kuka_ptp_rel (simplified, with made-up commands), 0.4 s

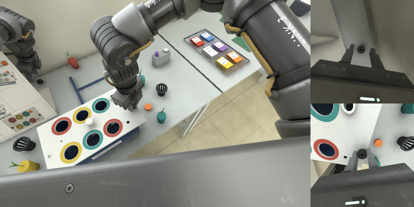R joints 107 -10 -109 107 -64 10 -27, 383 47 968, 0 -1 -100, 81 -59 0, 26. L joints 90 26 -128 35 -72 6 14, 647 544 906, 0 42 -91, 100 0 0, 45. Torso joints 766. Base. Camera 115 -8 1444, 49 -6 -87, -12 -99 0

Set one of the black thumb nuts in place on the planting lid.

R: PTP_REL {A1 -0.40, A2 0.16, A3 -0.15, A4 0.46, A5 0.38, A6 -0.89, A7 -0.21}
R: GRIP(0.1)
L: PTP_REL {A1 0.13, A2 0.19, A3 0.13, A4 0.44, A5 -0.04, A6 -0.23, A7 0.18}
